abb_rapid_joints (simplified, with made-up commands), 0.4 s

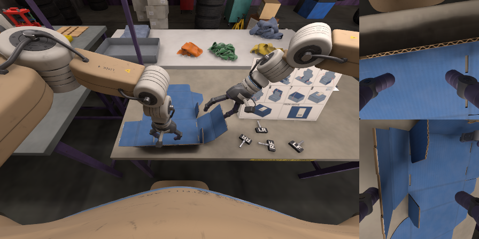R joints 100 41 -99 101 -59 20 64, 407 -155 153, -2 50 -87, -3 87 50, 89, tips 0 -55 147, 0 51 146. L joints 97 0 -107 100 -71 -2 94, 337 53 57, 7 -3 -100, 10 100 -2, 58, tips 0 39 142, 0 -36 141. Torso joints 492. Base. Head 0 55. Camera 96 -2 550, 57 0 -82, 0 -100 0
T_ROB_R: MoveAbsJ [99.5,41.1,-98.7,101.3,-58.9,20.1,63.9], v10, fine, tool0;
T_ROB_R: g_MoveTo 89.4;
T_ROB_R: Set_thumb [0.0,-54.8,146.7];
T_ROB_R: Set_index [0.0,51.1,146.2];
T_ROB_L: MoveAbsJ [96.6,0.1,-107.2,100.1,-71.3,-2.0,94.2], v10, fine, tool0;
T_ROB_L: g_MoveTo 58.0;
T_ROB_L: Set_thumb [0.0,38.7,142.3];
T_ROB_L: Set_index [0.0,-35.9,141.0];
Set_torso [491.7];
Set_base [0.0,0.0,0.0];
Set_head [0.0,54.9];

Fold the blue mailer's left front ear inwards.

T_ROB_R: MoveAbsJ [107.3,36.0,-97.9,109.0,-66.7,17.8,75.8], v100, fine, tool0;
T_ROB_R: g_MoveTo 86.5;
T_ROB_R: Set_thumb [0.0,-51.5,146.0];
T_ROB_R: Set_index [0.0,51.2,146.2];
T_ROB_L: MoveAbsJ [109.1,9.0,-106.9,112.8,-66.6,7.7,70.3], v200, fine, tool0;
T_ROB_L: g_MoveTo 51.5;
T_ROB_L: Set_thumb [0.0,36.0,134.9];
T_ROB_L: Set_index [0.0,-32.1,130.4];
Set_base [-0.1,0.0,0.0];
